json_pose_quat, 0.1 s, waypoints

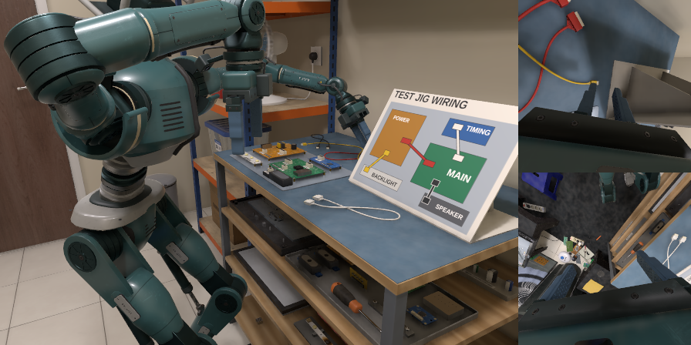R 357 -215 252, 0 0 -100, 0 100 0, 110. L 575 402 88, 51 -29 -81, 44 -73 53, 30. Base. Camera 552 -861 424, -25 91 -33, 97 25 -4
{"right": {"position": [0.357, -0.215, 0.252], "rotation": [0.001, 0.000, 1.000, 0.000], "gripper": 0.110}, "left": {"position": [0.575, 0.402, 0.088], "rotation": [0.226, 0.906, 0.292, 0.208], "gripper": 0.030}, "base": [0.000, 0.000, 0.000]}

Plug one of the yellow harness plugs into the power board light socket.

{"left": {"position": [0.572, 0.404, 0.088], "rotation": [0.211, 0.936, 0.022, 0.280]}}
